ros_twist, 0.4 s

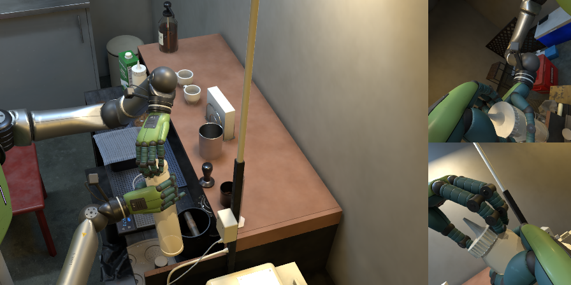R 567 121 1230, 40 90 -15, 87 -32 38, 16, tips 14 26 121, 20 63 122, 2 51 123, -12 57 120, -29 92 108. L 536 101 1287, 22 -27 -94, 30 93 -20, 61, tips 15 -7 125, 21 -82 126, 4 -83 126, -12 -78 122, -27 -83 111. Camera 756 -840 2243, -5 74 -67, 99 10 3

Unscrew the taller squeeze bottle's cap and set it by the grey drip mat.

right_twist: {linear: {x: 0.000, y: 0.000, z: 0.000}, angular: {x: 0.00, y: 0.00, z: 0.00}}
right_gripper: {position: 0.001}
right_thumb: {thumb_x: 0.000, thumb_y: 0.000, thumb_z: 0.000}
right_index: {index_x: 0.000, index_y: 0.000, index_z: 0.000}
right_middle: {middle_x: 0.000, middle_y: 0.000, middle_z: 0.000}
right_ring: {ring_x: -0.002, ring_y: -0.004, ring_z: -0.002}
right_little: {little_x: 0.000, little_y: 0.000, little_z: 0.000}
left_twist: {linear: {x: 0.000, y: 0.000, z: 0.000}, angular: {x: 0.00, y: 0.00, z: 0.00}}
left_gripper: {position: 0.040}
left_thumb: {thumb_x: 0.012, thumb_y: -0.147, thumb_z: -0.051}
left_index: {index_x: -0.002, index_y: 0.072, index_z: -0.018}
left_middle: {middle_x: 0.000, middle_y: 0.045, middle_z: -0.010}
left_ring: {ring_x: 0.000, ring_y: -0.002, ring_z: 0.000}
left_little: {little_x: 0.001, little_y: 0.003, little_z: 0.001}
